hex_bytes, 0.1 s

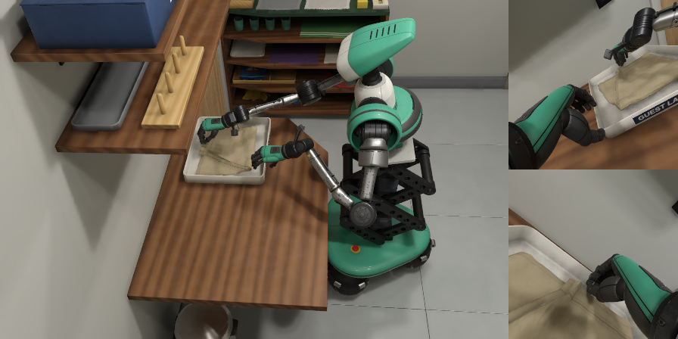R -332 1496 1660, -43 90 0, -90 -43 1, 0, tips 15 43 124, 21 54 125, 4 50 125, -13 51 122, -28 53 109. L -66 1442 1450, -33 93 18, 93 35 -12, 48, tips 15 -15 125, 21 -79 126, 4 -78 125, -13 -79 121, -28 -81 110. Base. Camera 1552, -5 71 70, 100 7 0

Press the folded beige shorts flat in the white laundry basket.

8107EC849800800800FFF8008008008008008008008008008008008008008008008008008008008008007EA800800800800800800800800800800800800800800800800800800
